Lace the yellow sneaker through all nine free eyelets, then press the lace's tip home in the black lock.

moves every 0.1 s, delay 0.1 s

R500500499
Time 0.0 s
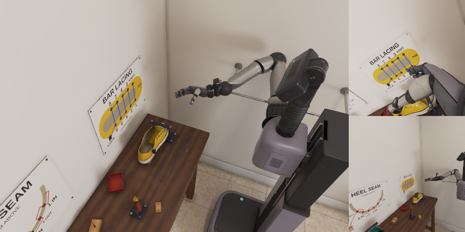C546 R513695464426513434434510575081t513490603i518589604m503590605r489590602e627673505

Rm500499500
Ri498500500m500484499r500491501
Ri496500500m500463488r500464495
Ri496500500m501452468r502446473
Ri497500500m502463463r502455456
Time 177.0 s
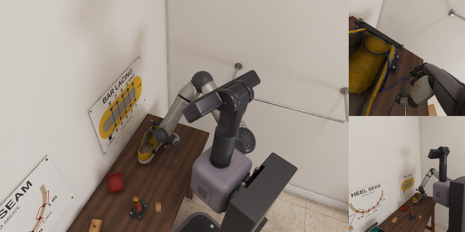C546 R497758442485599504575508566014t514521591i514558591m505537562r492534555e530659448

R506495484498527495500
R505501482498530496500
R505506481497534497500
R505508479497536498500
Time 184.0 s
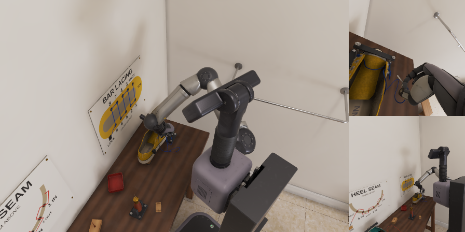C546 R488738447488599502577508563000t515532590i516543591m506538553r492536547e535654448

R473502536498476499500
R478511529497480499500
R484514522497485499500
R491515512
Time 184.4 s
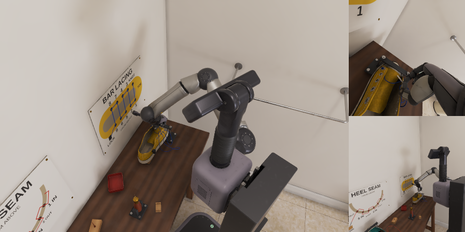C546 R480741458490599496559509580000t515532590i516543591m506538553r492536547e535657450

R496514504
R499509500
hold
hold
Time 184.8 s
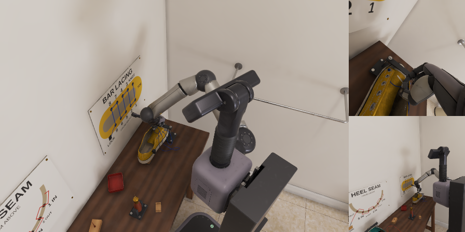C546 R479744459490599495557509582000t515532590i516543591m506538553r492536547e533659450

hold
R500499498500499500500
hold
hold
hold
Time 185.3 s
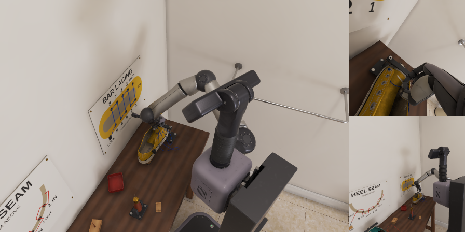C546 R479744459490599495556509582000t515532590i516543591m506538553r492536547e534659450

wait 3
R500501499
R499502499
R499504498501501501500
R498505497
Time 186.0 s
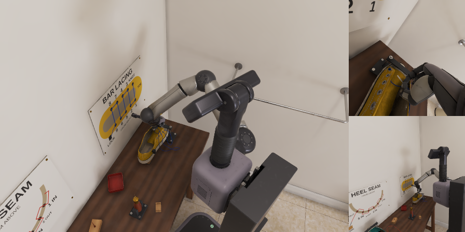C546 R479745459490599496556510582000t515532590i516543591m506538553r492536547e533660450

R499506497
R499506497
R499505498501500501500
R498505497
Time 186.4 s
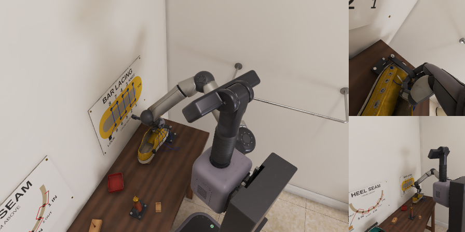C546 R478747458489599496557509582000t515532590i516543591m506538553r492536547e532661450

R498506497
R498506497
R497504499500500501500
R497502500
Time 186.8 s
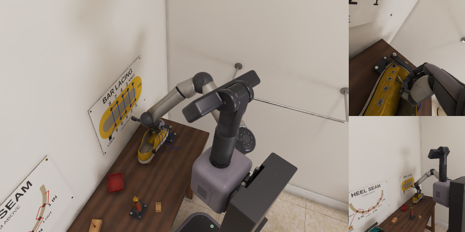C546 R478750458488599497557509582000t515532590i516543591m506538553r492536547e531662450

R496501501
R495500502
R495500503
R495500504
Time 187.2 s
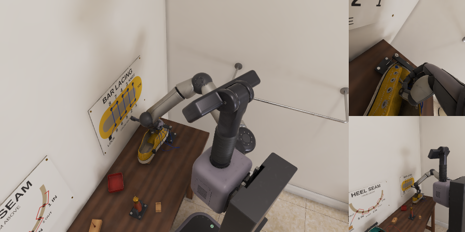C546 R476750459487599497557510582000t515532590i516543591m506538553r492536547e530663450

R496500504501500501500
R497500502502500504500
R498501501503500507500
R499501500504501510500
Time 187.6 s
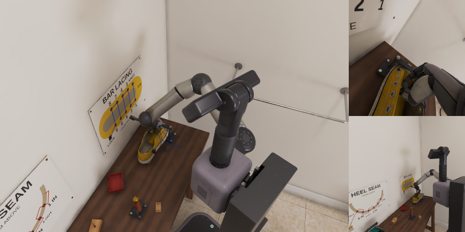C546 R475750460484599499556510582000t515532590i516543591m506538553r492536547e530663450

R499502500505501512500
R499502500506501513500
R498501500506500513500
R498501500505500514500
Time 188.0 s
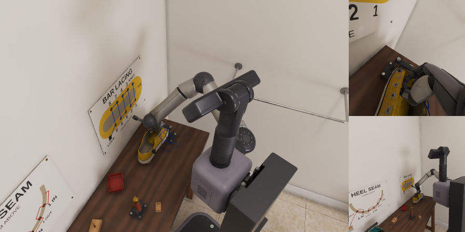C546 R474751461469595505555513582000t515532590i516543591m506538553r492536547e532662451

R498501501505500514500
R498501501505500514500
R498500501505500513500
R498500501505500513500
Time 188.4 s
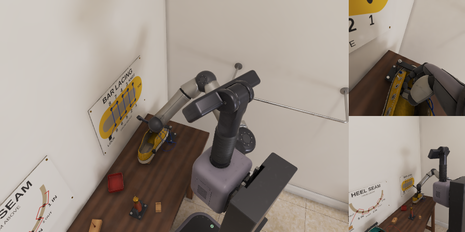C546 R473751461454588511552518583000t515532590i516543591m506538553r492536547e535661452

R498500501505500512500
R499500501505500511500
R499500500503499509500
hold
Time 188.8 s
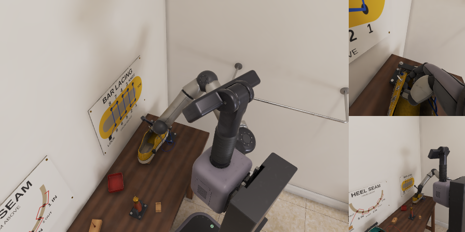C546 R472751462442580515550520584000t515532590i516543591m506538553r492536547e536662453

hold
hold
hold
Rt501513492i502489492
Rt500506496i501497497m500498503r500499503
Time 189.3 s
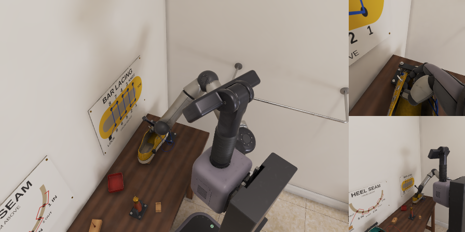C546 R472751462441579515549521585000t515532590i516543591m506538553r492536547e537662453

Rt499497499i499506500m500499507r500498506
Rt499493500i498510500m500500507r500498506
Rt499492501i498511501m500500505r500499505
Rt500495501i499506501m500500504r500500503
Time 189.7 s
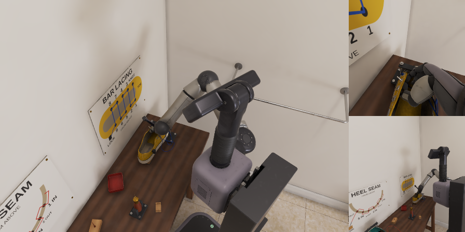C546 R472751462441579515549521585004t514528590i515551591m506537560r492533554e537662453

Rm500500502
hold
Ri500499500
hold
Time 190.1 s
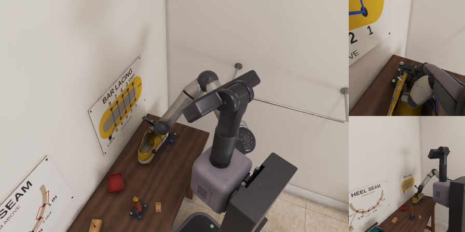C546 R472751462441579515549521585007t515526590i515553592m506537562r492534555e537662453

hold
hold
R500499499499500496500
R501499498495498490500
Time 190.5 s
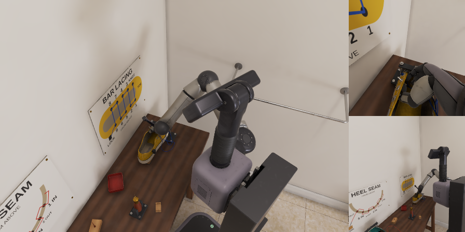C546 R472751462442580515549520585006t514526590i515553592m506537562r492534555e537662453

R502499497492497486500
R502500496491496484500
R502500496492496487500
hold
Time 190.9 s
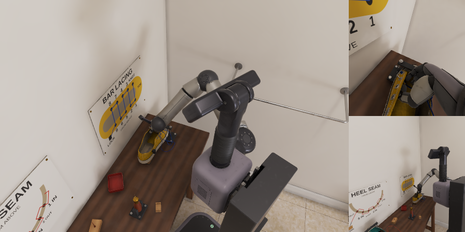C546 R473752461456590504549520585006t515526590i515553592m506537562r492534555e536661452

hold
R500499499
hold
hold
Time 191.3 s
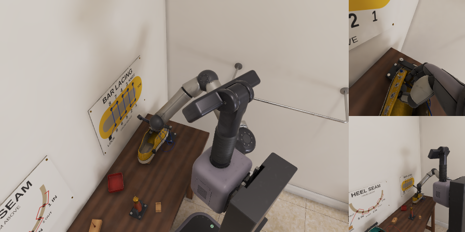C546 R473752461458591502549521585006t515526590i515553592m506537562r492534555e536661452

hold
hold
hold
hold
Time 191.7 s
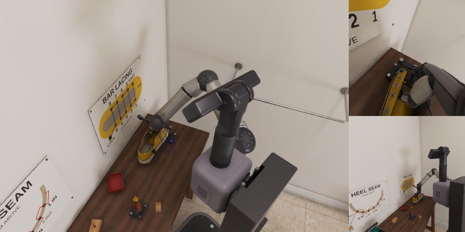C546 R473752461458591502549521585006t515526590i515553592m506537562r492534555e536661452

hold
hold
hold
hold
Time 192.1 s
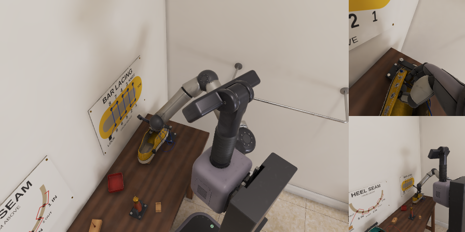C546 R473752461458591502549521585006t515526590i515553592m506537562r492534555e536661452

R500499499499500498500
R501499499498499495500
R501499499496499493500
R502499498496498492500
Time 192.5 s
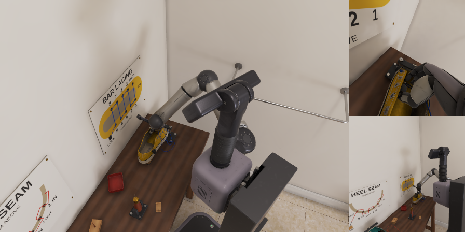C546 R474752461462593500549520585006t515526590i515553592m506537562r492534555e536661452

R502499498495498492500
R502499498496498492500
R502499498496498492500
R501499498496499493500
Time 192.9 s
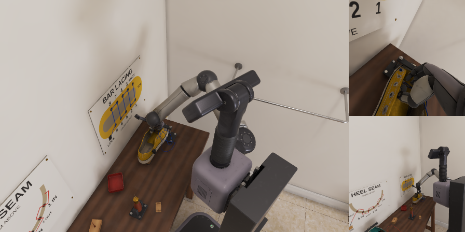C546 R474752460471596494549520585006t515526590i515553592m506537562r492534555e535661452

hold
hold
hold
Rt500503500i501496500
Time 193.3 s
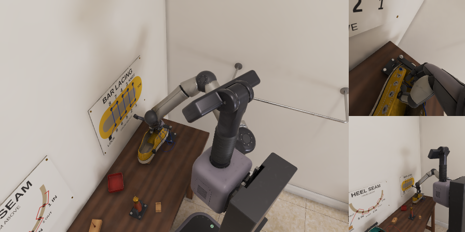C546 R475752460475596491550520584006t515526590i515553592m506537562r492534555e535662452

Rt500504500i501495500
Ri501495500
Rt500503500i500495500
Rt500502500i500495500
